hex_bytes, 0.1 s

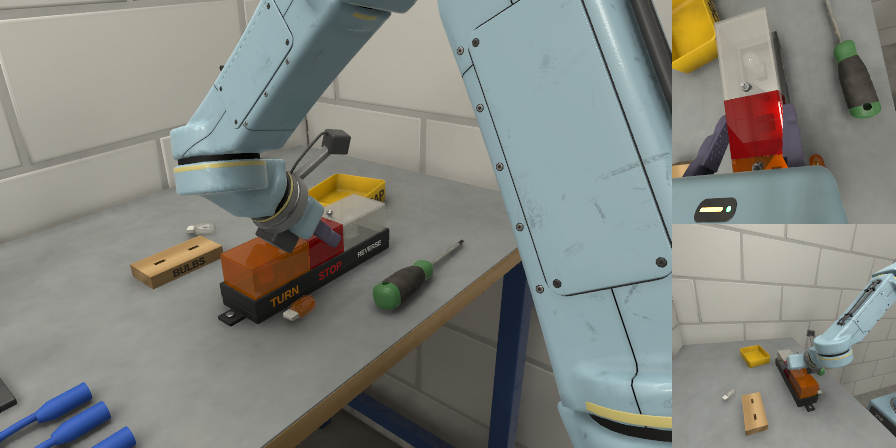R -25 289 590, 49 70 52, 72 1 -69, 58. Camera 352, -2 42 91, 100 5 0

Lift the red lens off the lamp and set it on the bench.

7FF7FB80180080080043A
